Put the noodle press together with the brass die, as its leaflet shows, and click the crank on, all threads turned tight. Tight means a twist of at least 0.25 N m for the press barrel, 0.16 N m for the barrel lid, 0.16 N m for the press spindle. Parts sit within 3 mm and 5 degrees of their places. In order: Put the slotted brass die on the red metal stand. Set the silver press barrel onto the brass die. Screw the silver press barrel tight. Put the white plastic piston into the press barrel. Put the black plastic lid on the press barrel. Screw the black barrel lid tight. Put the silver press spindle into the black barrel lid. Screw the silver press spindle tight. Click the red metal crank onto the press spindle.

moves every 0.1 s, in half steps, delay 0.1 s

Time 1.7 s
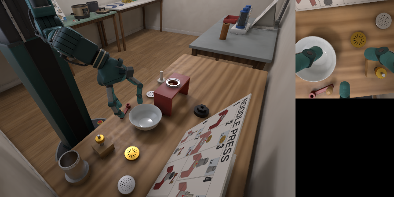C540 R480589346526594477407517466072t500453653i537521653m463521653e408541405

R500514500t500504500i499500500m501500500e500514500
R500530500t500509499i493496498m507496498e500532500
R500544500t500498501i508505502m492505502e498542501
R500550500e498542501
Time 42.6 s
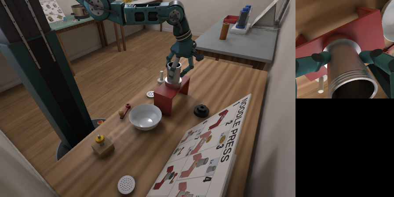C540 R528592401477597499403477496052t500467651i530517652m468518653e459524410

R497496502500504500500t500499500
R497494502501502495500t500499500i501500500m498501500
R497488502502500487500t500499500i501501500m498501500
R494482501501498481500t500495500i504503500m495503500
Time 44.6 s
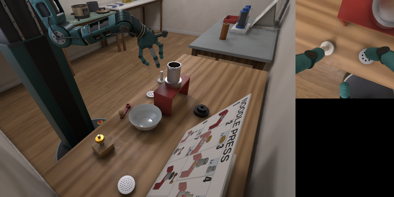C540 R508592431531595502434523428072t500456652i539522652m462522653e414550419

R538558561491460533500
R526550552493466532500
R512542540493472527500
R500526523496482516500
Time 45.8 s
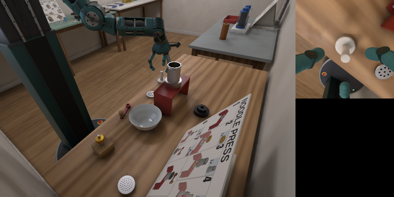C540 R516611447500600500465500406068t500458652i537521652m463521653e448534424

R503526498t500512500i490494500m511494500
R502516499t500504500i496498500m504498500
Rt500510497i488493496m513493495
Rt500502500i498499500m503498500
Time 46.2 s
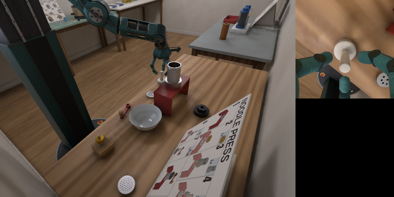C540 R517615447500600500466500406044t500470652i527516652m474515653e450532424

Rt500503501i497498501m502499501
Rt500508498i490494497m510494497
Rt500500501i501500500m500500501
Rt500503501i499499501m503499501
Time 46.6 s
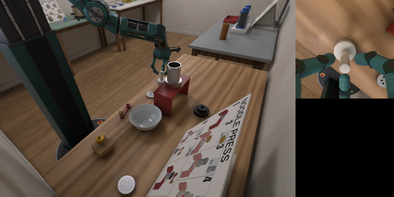C540 R517615447500600500466500406031t500476652i521512651m480512652e450532424

Rt500502501i500500502m501500502
Rt500505500i498499501m504498500
Rt500505500i496498500m505497500
Rt500505500i496498500m505497500
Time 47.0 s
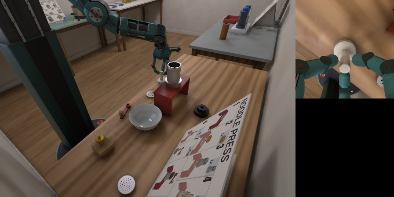C540 R517615447500600500466500406023t500481652i519511652m484509652e450532424

Rt500505500i496498500
Rt500505500i496498500m505497500
Rt500499500i496498500m501500500
Rt500503498i497498498m504497497
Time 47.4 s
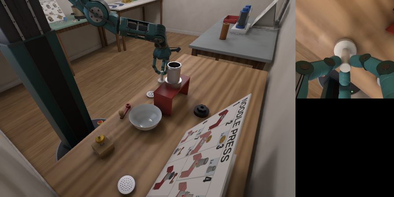C540 R517615447500600500466500406015t500485653i515509653m487507654e450532424

Rt500506497i493496496m509495495
Rt500508496i492495495m510494494
R500496500t500506497i493496496m508495495
R500482500m508495496
R499468498
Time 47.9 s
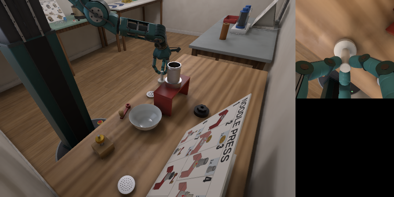C540 R517615447500600500466500406013t500485652i514508652m488507652e450533424

R500452493500504500500
R503436485500508500500
R506418471500510500500t500507497i492495496m509495495
R510408462500512500500m510494495
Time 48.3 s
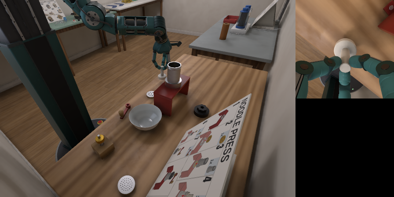C540 R517605446500600500463500407013t500485652i514508652m488507652e446536423

R511406455498514501500t500508496i490494495m511493494
R511406452498514501500
R512408449500514500500
R511410447500514500500
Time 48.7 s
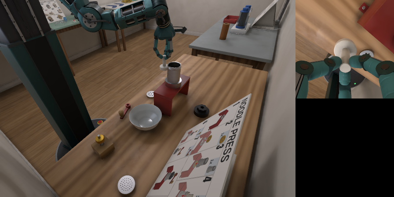C540 R519584436500600500454500411013t500486652i514508652m488507652e446536420

R512412445499514503500
R514414441499514503500
R516418433500514500500
R516428428500512500500
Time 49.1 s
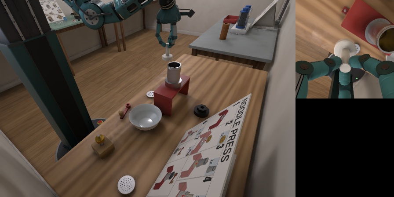C540 R522565424500600500445500417013t500486652i514508652m488507652e451532414

R516444424500512500500
R517466425498512501500
R515496438498510501500
R510514457500506500500
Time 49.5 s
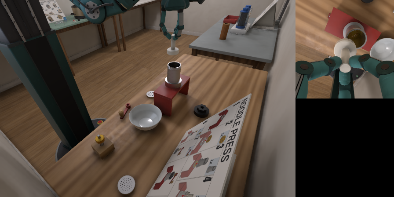C540 R526553407500600500437500422013t500486652i514508652m488507652e457525406

R504512479
R501504495
hold
hold
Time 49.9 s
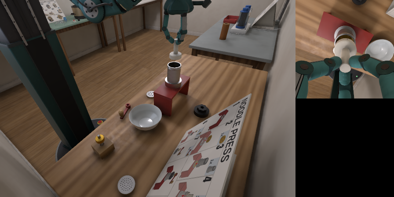C540 R527555401500600500435500424013t500486652i514508652m488507652e457524403

hold
R498512501
R496526500
R496528500
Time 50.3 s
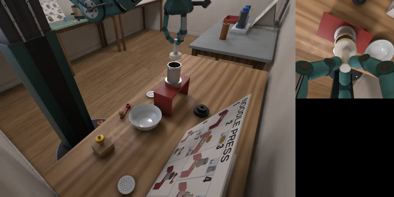C540 R527556402500600500435500424013t500486652i514508652m488507652e457525403

R498524501
R500522500
R500522500
R500524500
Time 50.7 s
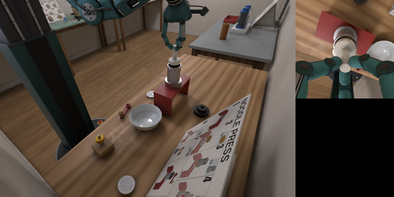C540 R526562402500600500435500424013t500486652i514508652m488507652e455527404

R500528500
R498538501
R498546501
R500548500
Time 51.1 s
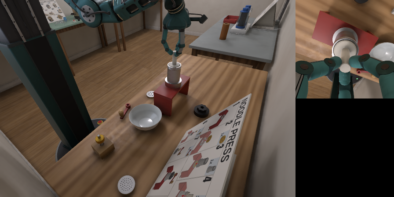C540 R526568402500600500435500424013t500486652i514508652m488507652e453528404

R500544500
R500534500
R500524500
R500512500
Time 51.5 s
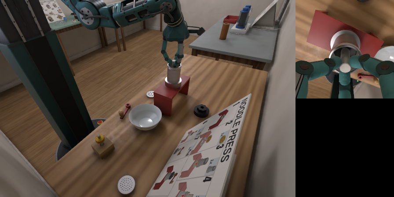C540 R526578402500600500435500424013t500486652i514508652m488507652e452530405

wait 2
Rt500506497i493495496m508495495
Rt500502499i497498499m503498499
Rt500499500i501500500m499500500
Rt500499500i501501500m499501500
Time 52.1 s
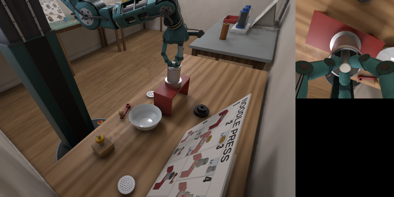C540 R526579402500600500435500424014t500485652i514508652m488507652e452530405

Rt500498500i502501500m499501500
hold
Rm499501500
Ri499500500
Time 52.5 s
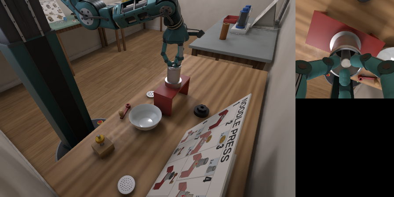C540 R526579402500600500435500424018t500483652i517510652m487508653e452530405

Ri498499500
hold
hold
R500482500t500495500i504502500m494504500
R499462498t500489500i509505500m486508500
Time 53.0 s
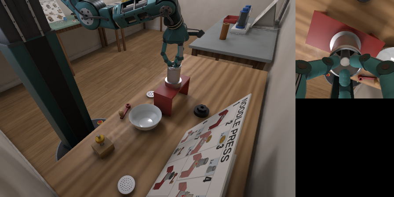C540 R526579402500600500435500424017t500483652i515509652m486508652e452530405

R497458499498502492500t500484500i514508500m484509500
R495464499497502483500t500483500i516509500m484509500
R491472496498502476500t500482500i517510500m485509500
R486476492496502470500t500486500i514508500m488507500
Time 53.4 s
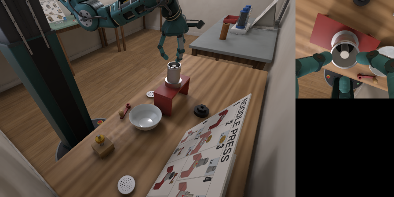C540 R526570401509600499434505425055t500464652i530517652m469518653e447534405

R483478491494504466500
R482478489495504468500
R478476483497504479500
R476476479498504492500
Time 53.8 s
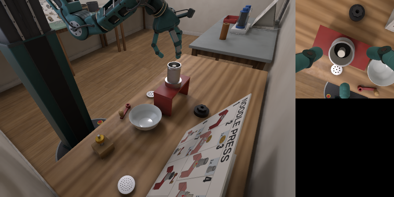C540 R523565399532595495435518426078t500453652i541524652m459523652e435541407

R485484486499502498500
hold
hold
hold
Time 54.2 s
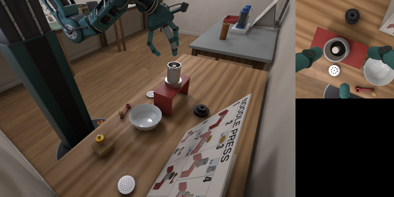C540 R520562397534594494435519427078t500453652i541524652m459524652e434542406

B501500500
B507500503
B519500507
B532500512
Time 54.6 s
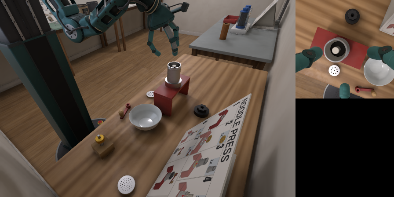C540 R521562397534594494435519426078t500453652i541524652m459524652e437542405

B544501517
B553501521
R506504499 B559501522
B561501522
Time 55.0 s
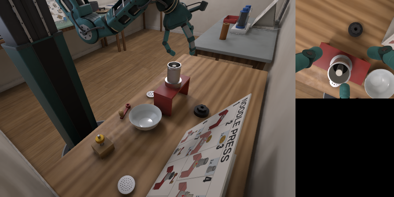C540 R542562395534594496439519423078t500453652i541524652m459524652e459542399

B560501523
B557501521
B549501519
B539501515
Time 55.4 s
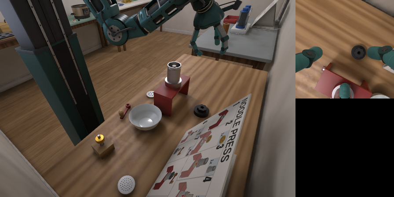C540 R564562395534594498444519420078t500452652i541524652m459524652e477542394

B527501510
B514500504
hold
hold
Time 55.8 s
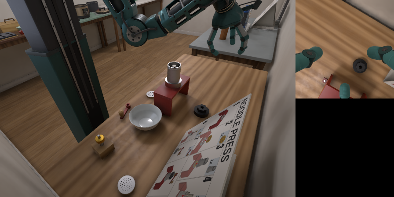C540 R578563395534594499446518418078t500452652i541524652m459524652e490542392

hold
hold
hold
R492518490499500498500
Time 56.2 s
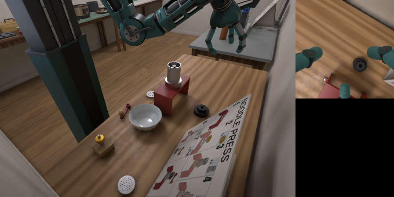C540 R576562396534594499446519418078t500452652i541524652m459524652e490542392

R477534481500500494500
R471556477498502490500
R471576477498502490500
R474590478498502494500
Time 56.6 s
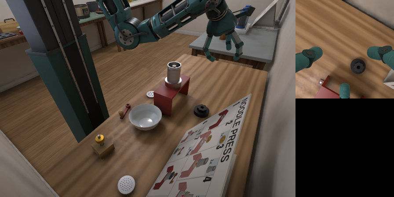C540 R572572392539592498447521418078t500452652i541524652m459524652e479546392

R479596480498502501500
R482596481497502510500
R482594481500502515500
R482590481501502523500
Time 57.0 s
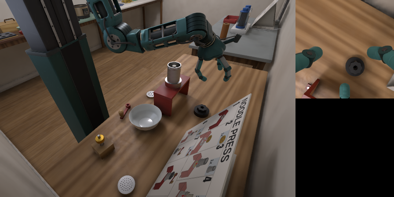C540 R568593387536593496445518418078t500452652i541524652m459524652e474548393

R481588479503502529500
R481582479504502533500
R483572479504500533500
R481554479503500529500
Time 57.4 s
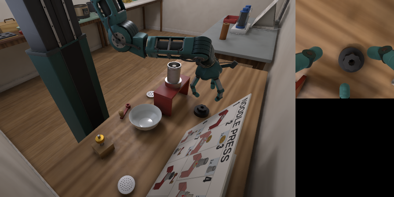C540 R563612383514599498441507419078t500452652i541524652m459524652e484544389

R479538480503502525500
R487520488
hold
R498500501
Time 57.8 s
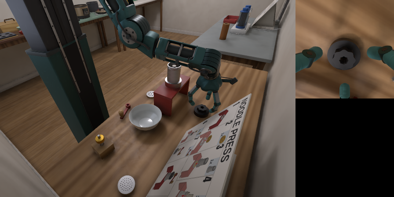C540 R559619379500600500440500420078t500452652i541524652m459524652e489541386

hold
R498500501501498502500
R499506503501486502500
R500510504500476500500
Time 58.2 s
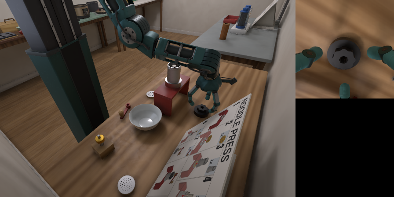C540 R559619380500600500442500419078t500452652i541524652m459524652e490541386

R501518504500478500500
R501526502500484500500
R501530502500492500500
R500534500
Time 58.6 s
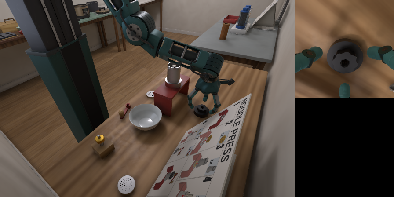C540 R559623380500600500454500411078t500452652i541524652m459524652e494538384

R502530499
R500524500
R500514500
hold
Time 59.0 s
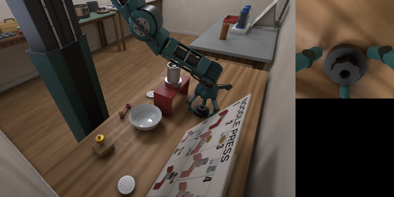C540 R559630380499600500455500411078t500452652i541524652m459524652e501534382

hold
hold
Rt500505500i496498500m504497500
hold
Rt500505500i496498500m504497500
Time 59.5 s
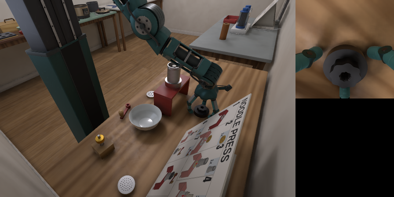C540 R559630380500600500455500411077t500453652i541524652m460523653e501533382

Rt500505500i496498500m504497500
Rt500505500i496498500m504497500
Rt500505500i496498500m504497500
Rt500501500i499499500m501499500
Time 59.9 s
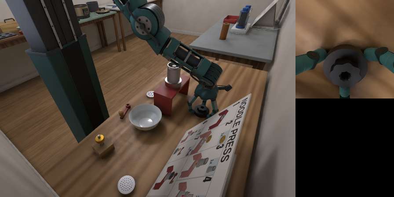C540 R559630380500600500455500411065t500460652i536521652m465520653e501534382

Rt500505499i493496499m507496498
Rt500509498i488493497m512493497
Rt500512497i485491496m515491496
R500494500t500511497i486492496m514492496
R500482500
R500470500500498500500
R501458502500494500500
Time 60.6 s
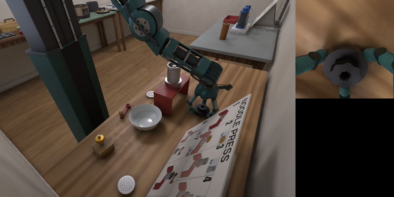C540 R559628380500600500455500411062t500461652i535520652m466519652e497536383

R506442504500490500500
R514426507500486500500
R521416511500482500500
R527412513500480500500
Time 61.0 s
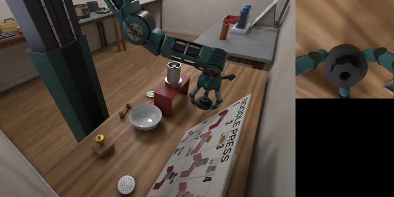C540 R561614381500600500463500407062t500461652i535520652m466519652e494538385

R529412514500480500500
R533412517501478502500
R533416517501480502500
R533424517500482500500
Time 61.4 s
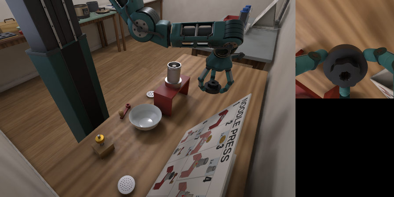C540 R567597384500600500476500403062t500461652i535520652m466519652e499535385

R533440517500484500500
R533456517500486500500
R522474513501492502500
R511488506
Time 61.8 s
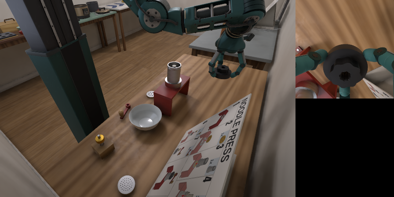C540 R575582389500600500489500401062t500461652i535520652m466519652e509528386

R503498501500500500500
hold
hold
hold
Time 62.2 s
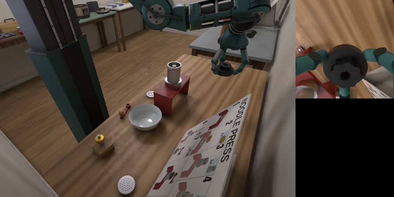C540 R575582389499600500490500401062t500461652i535520652m466519652e509527386

R500498500
R500490500e500490500
R500474500e500474500
R500458500e500462500
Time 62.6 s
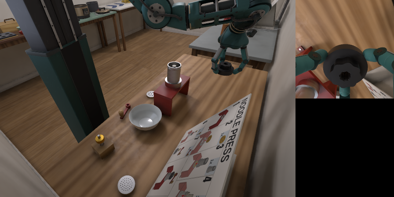C540 R575579389499600500490500401062t500461652i535520652m466519652e509525386

R500450500e500458500
R500450500e500458500
R500456500e500460500
R500472500e498462501
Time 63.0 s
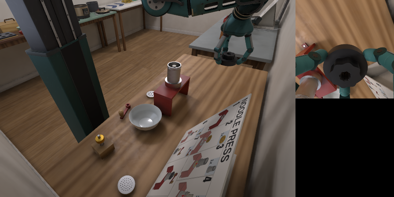C540 R575569389500600500490500401062t500461652i535520652m466519652e510518386

Re498476501
hold
hold
R500498500
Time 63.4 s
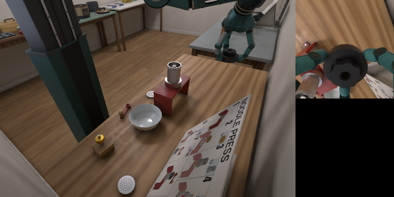C540 R575567389500600500490500401062t500461652i535520652m466519652e509513386

hold
B499500500
B492500498
B479500496
B466500493
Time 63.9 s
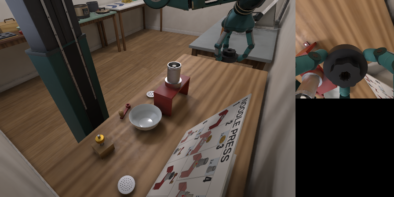C540 R575567389499600500489500401062t500461652i535520652m466519652e508513386

R488492503 B454500491
B446501489
B441501488
B439501490
